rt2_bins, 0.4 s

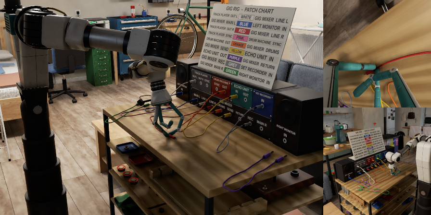R 459 -236 -14, 4 -32 -95, 86 50 -13, 28, tips 0 -11 174, -38 -22 122, -4 4 172. Base. Camera -212 -1421 569, 45 84 -31, 88 -48 -2

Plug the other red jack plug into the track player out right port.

0 130 128 151 128 128 132 219 128 128 128 128 128 128 127 129 129 128 128 128
